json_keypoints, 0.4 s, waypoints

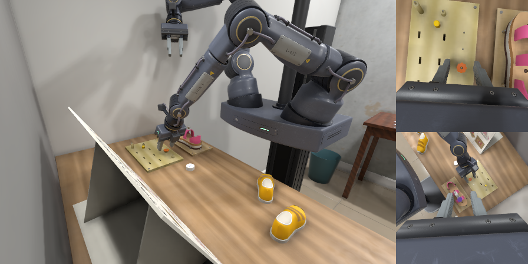R 333 -309 1184, 24 44 -87, 88 -48 0, 35. L 440 -222 820, 1 -50 -87, -100 -3 0, 47. Base. Camera 767 447 1173, -55 -75 -37, -81 59 2
{"right": {"points": [304.1, -362.2, 1287.4, 309.0, -296.4, 1183.5, 357.1, -322.4, 1183.7]}, "left": {"points": [438.2, -161.8, 923.8, 406.1, -222.8, 819.9, 473.5, -220.9, 819.9]}, "base": [0.0, 0.0, 0.000]}

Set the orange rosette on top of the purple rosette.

{"right": {"points": [304.3, -362.2, 1287.4, 309.1, -296.4, 1183.4, 357.2, -322.4, 1183.6]}, "left": {"points": [438.4, -161.2, 916.7, 406.3, -222.3, 812.9, 473.7, -220.5, 812.9]}}
